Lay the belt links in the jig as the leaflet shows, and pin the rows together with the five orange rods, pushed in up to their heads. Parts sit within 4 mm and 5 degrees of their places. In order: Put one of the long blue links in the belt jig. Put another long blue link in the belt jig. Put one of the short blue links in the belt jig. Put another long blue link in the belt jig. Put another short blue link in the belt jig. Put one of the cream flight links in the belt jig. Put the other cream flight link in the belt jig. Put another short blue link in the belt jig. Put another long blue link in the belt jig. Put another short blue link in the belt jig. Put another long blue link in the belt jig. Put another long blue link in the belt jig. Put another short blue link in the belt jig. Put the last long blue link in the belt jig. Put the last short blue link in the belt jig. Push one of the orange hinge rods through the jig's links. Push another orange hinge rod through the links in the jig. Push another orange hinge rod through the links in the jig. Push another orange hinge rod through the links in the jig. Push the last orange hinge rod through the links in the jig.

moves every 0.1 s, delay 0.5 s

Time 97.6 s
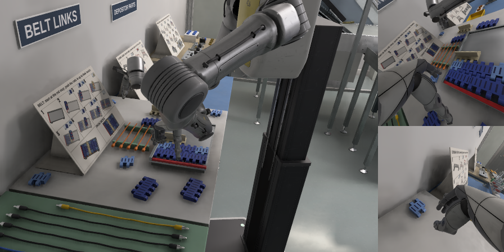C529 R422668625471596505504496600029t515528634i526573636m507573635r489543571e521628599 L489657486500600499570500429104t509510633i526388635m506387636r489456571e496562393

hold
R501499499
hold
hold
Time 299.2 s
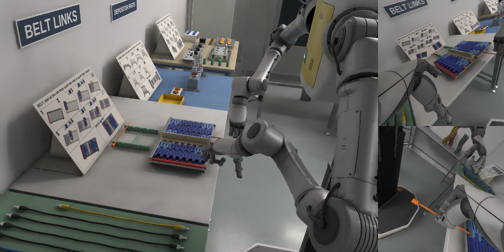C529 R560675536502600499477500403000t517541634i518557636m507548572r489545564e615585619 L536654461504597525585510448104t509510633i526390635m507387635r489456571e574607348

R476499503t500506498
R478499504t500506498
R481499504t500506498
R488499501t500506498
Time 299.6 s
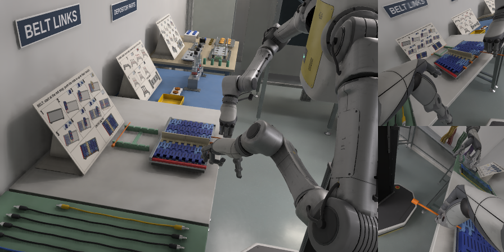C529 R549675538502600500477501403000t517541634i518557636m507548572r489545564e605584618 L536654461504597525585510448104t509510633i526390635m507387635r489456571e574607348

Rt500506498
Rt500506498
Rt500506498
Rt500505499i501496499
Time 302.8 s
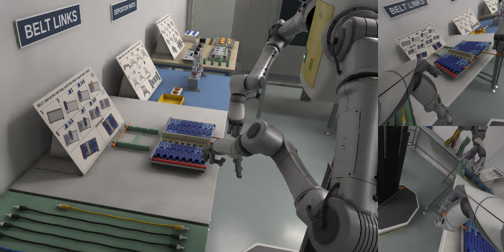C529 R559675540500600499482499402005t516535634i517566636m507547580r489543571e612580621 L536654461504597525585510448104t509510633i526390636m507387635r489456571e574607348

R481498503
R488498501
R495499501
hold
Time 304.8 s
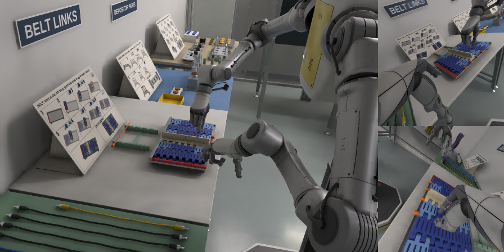C529 R518666543501600500461500408005t516535634i517566636m507547580r489543571e589580617 L536654461504597525585510448104t509510633i526390636m507387635r489456571e574607348

R446501497501529501500
R446500496501530502500
R446500496502530502500
R447500497502530502500
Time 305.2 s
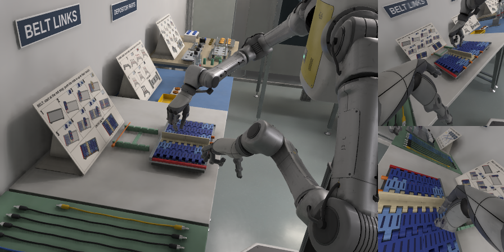C529 R495667542501600499426500433005t516535634i517566636m507547580r489543571e584593608 L536654461504597525585510448104t509510633i526390636m507387635r489456571e575607348

R446500497501529502500
R445501497501527501500
R448502497502521501500
R455503497502514502500
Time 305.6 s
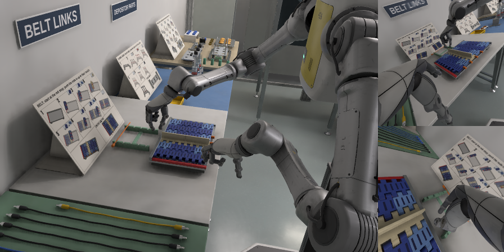C529 R472667541501600499405501469005t516535634i517566636m507547580r489543571e575607591 L536654461504597525585510448104t509510633i526390636m507387635r489456571e575607348

R468505499501507502500
R480506500501503502500
R492505501
R498501501
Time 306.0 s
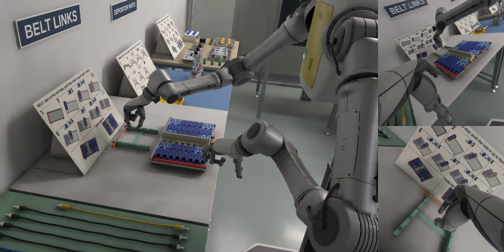C529 R448668540501600499400502508005t516535634i517566636m507547580r489543571e559611570 L536654460504597525585510448104t509510633i526390636m507387635r489456571e575607348

hold
hold
hold
hold
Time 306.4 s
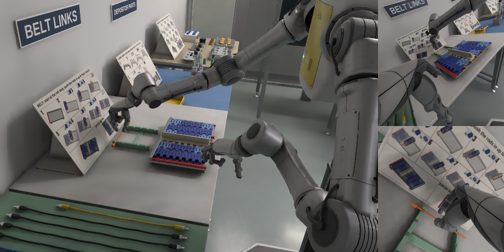C529 R436671540501600500402501518005t516535634i517566636m507547580r489543571e546605556 L536654460504597526585510448104t509510633i526390636m507387635r489456571e575607348

hold
R502499502
hold
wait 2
R502504501
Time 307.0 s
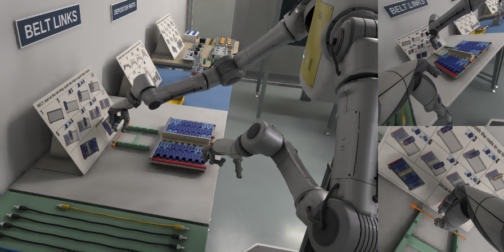C529 R435671540500600500402500518005t516535634i517566636m507547580r489543571e546605555 L536654460505597526585510448104t509510633i526390635m507387635r489456571e575607348

R503510501
R503513501500500499500
R502512501
R501510501
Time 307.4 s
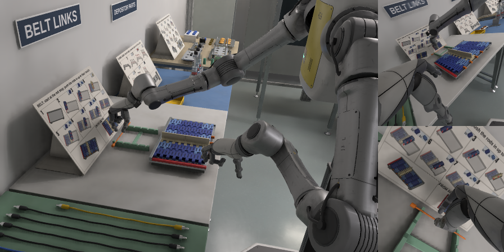C529 R435671540500600500402500518005t516535634i517566636m507547580r489543571e546605555 L536654460504597526585510448104t509510633i526390635m507387635r489456571e575607348

R501508500
hold
R502500501
hold
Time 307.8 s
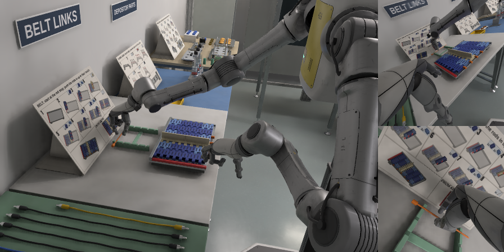C529 R436676540501600500402500518005t516535634i517566636m507547580r489543571e546606553 L536654460504597526585510448104t509510633i526390636m507387635r489456571e575607348

hold
hold
R501499500499500501500t500503500i500496500
Rt501504500i501495500
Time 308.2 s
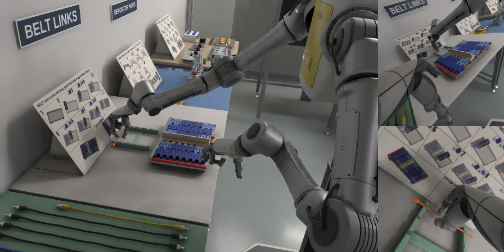C529 R436679540501600500402501518005t516535634i517566636m507547580r489543571e545606551 L536654460504597526585510448104t509510633i526390635m507387635r489456571e575607348

Rt501504500i501494500
Rt501504500i501494500
Rt501504500i501495500
Ri500495499
Rt500501500i500497499
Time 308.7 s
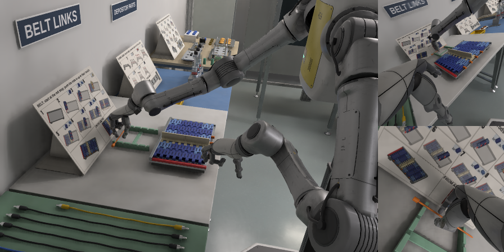C529 R436679540500600500402500518005t516535634i517565636m507547580r489543571e545606551 L536654460505597526585510448104t509510633i526390636m507387635r489456571e575607348

Rt500505498i501493497m500500498r500500498
Rt500505498m500500496r500500497
Rt500506498i501493498r500500497
Rt500505498m500500497r500500497
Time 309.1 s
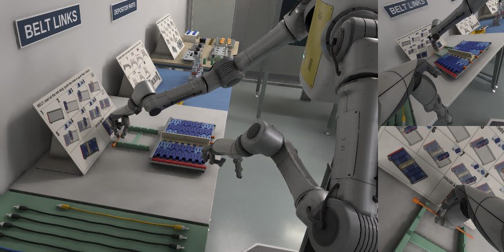C529 R436679540500600499402500518000t517540634i518559636m507547580r489543571e545606551 L536654460504597526585510448104t509510633i526390636m507387635r489456571e575607348

Rm500500497r500500497
Rt500505499m500500497r500500497
hold
Rt500505499m500500498r500501498
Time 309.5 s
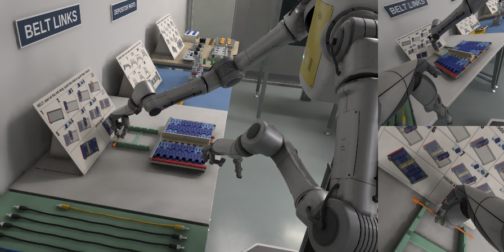C529 R436679540500600499402500518000t517541634i518557635m507547577r489543569e545606551 L536654460505597526585510448104t509510633i526390635m507387635r489456571e575607348

R501497500
R502492501
R502484501e499497509
R502474501e499496515
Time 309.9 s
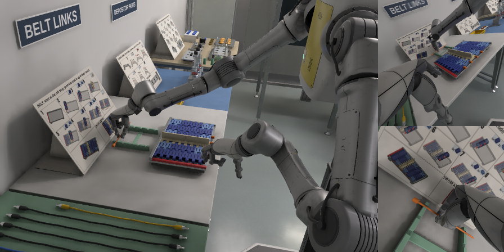C529 R436679540500600499402500518000t517541634i518557636m507547574r489544566e545606551 L536654460504597526585510448104t509510633i526390635m507387635r489456571e575607348

R503467501500499499500
R510468501500498499500
R519473501500496500500
R535482502500492500500
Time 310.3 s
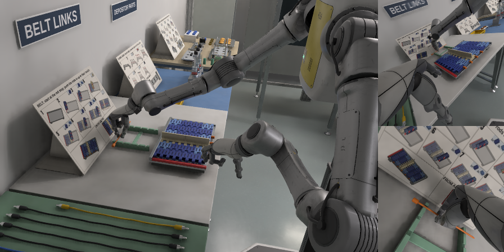C529 R436677540500600499402500518000t517541634i518557636m507547572r489544564e546606554 L536654460505597526585510448104t509510633i526390635m507387635r489456571e575607348

R549490504499488500500
R559495505499483499500
R562498504499479499500e545503547
R563499504499477499500
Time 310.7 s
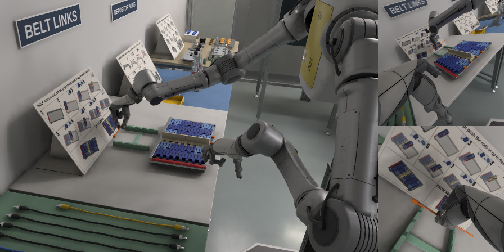C529 R437666541500600500401500517000t517541634i518557636m507547572r489545564e548605560 L536654460505597526585510448104t509510633i526390635m507387635r489456571e575607348

R563499504499477499500
R563500503499477498500
R563499503499477498500
R563499504498477499500
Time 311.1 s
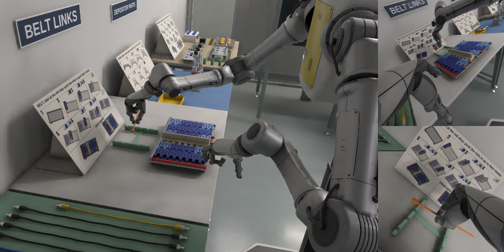C529 R459660542499600500400499497000t517541634i518557636m507547572r489544564e568611580 L536654460505597526585510448104t509510633i526390636m507387635r489456571e575607348

R563499504498477499500
R563499504499477498500
R562499503499477498500t500506498r500501500
R562499503499477498500
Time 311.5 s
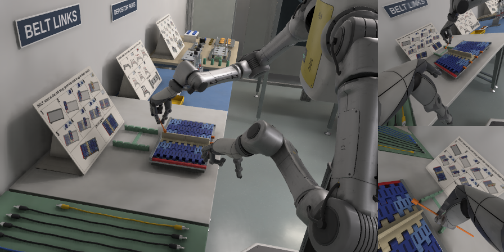C529 R484660543499600500407499464000t517541634i518557636m507547572r489545564e587607597 L536654461505597526585510448104t509510633i526390636m507387635r489456571e575606348

R563499503499477499500
R563499503499477499500
R563499503499477498500
R563499503499478498500
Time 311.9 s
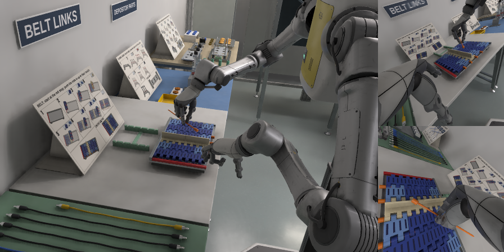C529 R507660544500600499420499439000t517541634i518557636m507547572r489544564e599599608 L536654461505597526585510448104t509510633i526390635m507387635r489456571e575606348

R562499503499479498500
R560501503499483498500
R555504503499487499500
R544511502500492499500
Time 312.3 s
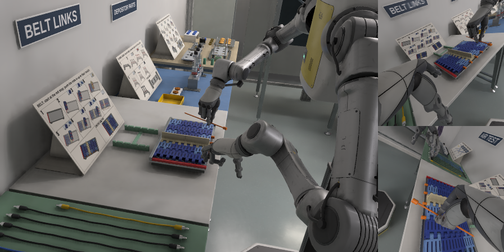C529 R536659545500600499448500415000t517541634i518557636m507547572r489545564e612579621 L536654461505597526585510448104t509510633i526390635m507387635r489456571e575607348

R530518501500495499500
R515526500
R504530499
R499525499
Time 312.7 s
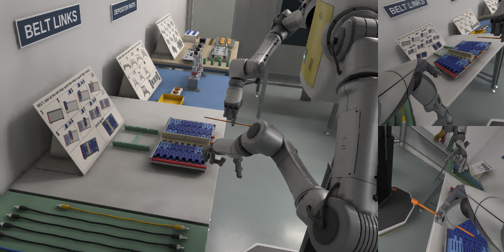C529 R561660546502600499473500404000t517541634i518557636m507547572r489545564e620566626 L536654461505597525585510448104t509510633i526390636m507387635r489456571e574607348

R498517500t500506498
R499508500t500506498
Rt500505498
Rt500505498
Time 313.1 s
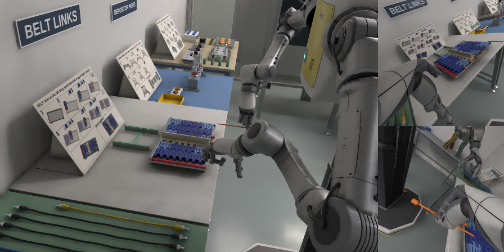C529 R572667547502600499479500402000t517541634i518557636m507547572r489545564e623568625 L536654461504597525585510448104t509510633i526390635m507387635r489456571e574607348

R501499499t500506498
Rt500506498
Rt500506498
Rt500506499
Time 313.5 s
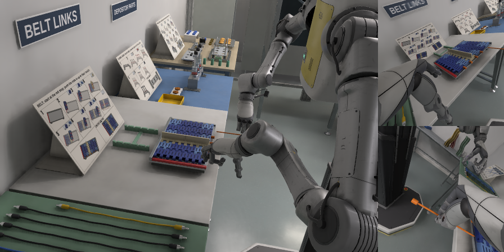C529 R571675547503600499479500402000t517541634i518557636m507547572r489545564e621574623 L536654461504597525585510448104t509510633i526390635m507387635r489456571e574607348

Rt500506499
Rt500506498
Rt500506498
Rt500506498
R500499499t500506498
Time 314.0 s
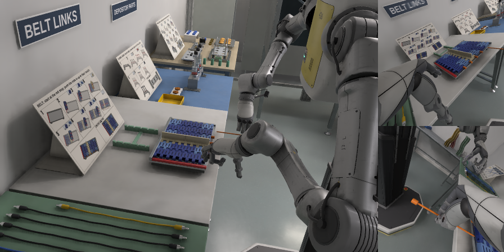C529 R571675547503600499479500402000t517541634i518557636m507547572r489545564e622574623 L536654461504597525585510448104t509510633i526390635m507387635r489456571e574607348

Rt500506498
Rt500505498
Rt500505498
Rt500506498
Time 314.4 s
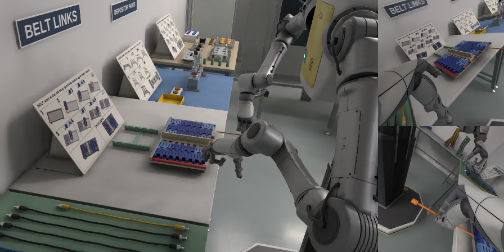C529 R571675547503600499479500402000t517541634i518557636m507547572r489545564e622574623 L536654461504597525585510448104t509510633i526390636m507387635r489456571e574607348

R499500499t500506499
R495500500500501500500t500506499
R493500500t500506498
R493500501501501499500t500506498
R494500501t500506498
R494499500500500500500t500506498
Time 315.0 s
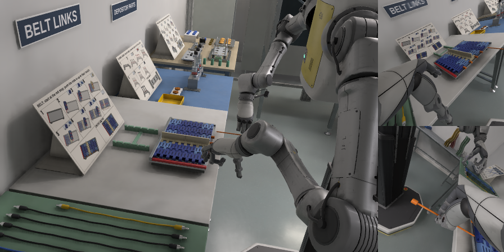C529 R571675547503600499479500402000t517541634i518557636m507547572r489545564e621574623 L536654461504597525585510448104t509510633i526390635m507387635r489456571e574607348

R494499500t500506498
R495499500t500506498
R497499500t499505498
Rt499505499
